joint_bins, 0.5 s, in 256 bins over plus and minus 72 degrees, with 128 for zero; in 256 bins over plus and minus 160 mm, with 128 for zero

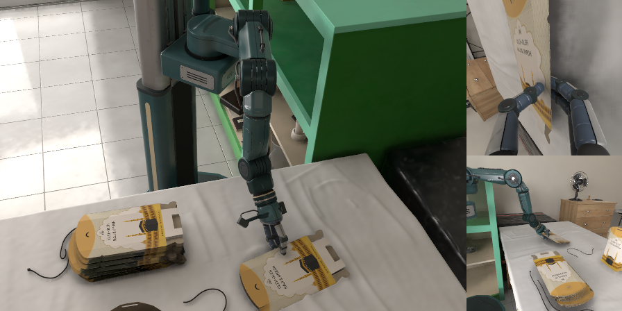R joints 1 58 81 87 147 34 10, 500 -365 32, 59 -39 -71, -59 39 -71, 0, tips 0 -7 121, 10 6 123, -10 6 123. Torso joints 734. Camera 782 -1180 1156, -34 64 -68, 87 49 3

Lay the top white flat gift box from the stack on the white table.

129 127 129 126 128 125 128 0 128 127 128 128 129 128 128 130 129 128
